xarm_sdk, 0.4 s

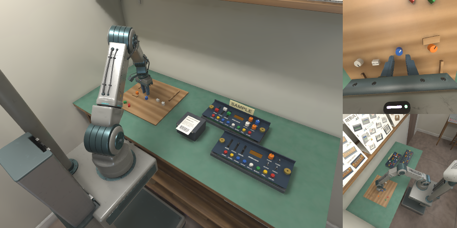R 549 281 61, -1 0 -100, 9 100 0, 27. Base. Camera -137 -483 820, 56 46 -69, 59 -81 -6
arm.set_servo_cartesian([548.6, 280.7, 61.1, -179.9, -0.5, 174.7])
arm.set_gripper_position(207)
base.move(0.0, 0.0, 0.0)

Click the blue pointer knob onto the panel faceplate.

arm.set_servo_cartesian([542.3, 279.8, 34.4, -179.9, -0.5, 174.6])
base.move(0.1, 0.0, 0.0)
